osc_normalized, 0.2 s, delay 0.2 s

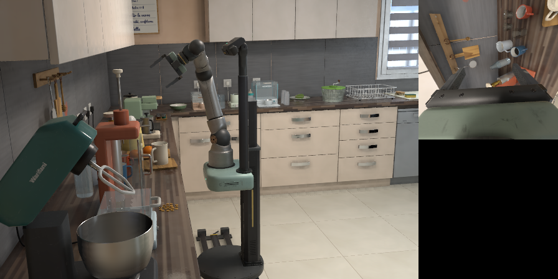R 362 273 500, 82 1 -57, -57 -1 -82, 110. Base. Camera 351 2357 673, -10 -97 -23, -99 11 -3

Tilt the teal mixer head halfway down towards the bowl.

[0.000, 0.000, 0.000, 0.000, 0.000, 0.000, -1.00, 0.001, 0.329, -0.002]
